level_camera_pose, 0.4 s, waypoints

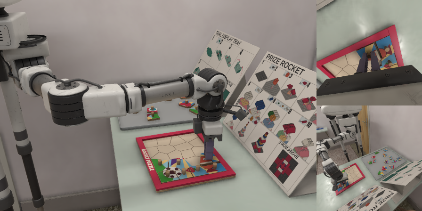R 136 492 751, 1 100 1, 6 0 -100, 11. Base. Camera 526, -1 41 91, 100 2 0
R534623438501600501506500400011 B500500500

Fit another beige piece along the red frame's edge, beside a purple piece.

R535624437500600500507500400000
